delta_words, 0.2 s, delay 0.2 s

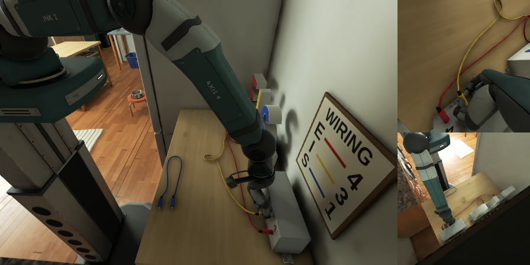R 173 507 256, 29 71 -65, 2 67 74, 0, tips 21 36 106, 19 56 108, 6 45 62. Base. Camera 541, -2 62 79, 100 3 0

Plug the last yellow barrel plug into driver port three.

R right 3 up 2 tipright 1t500522484i504478482m500500500 B500500500
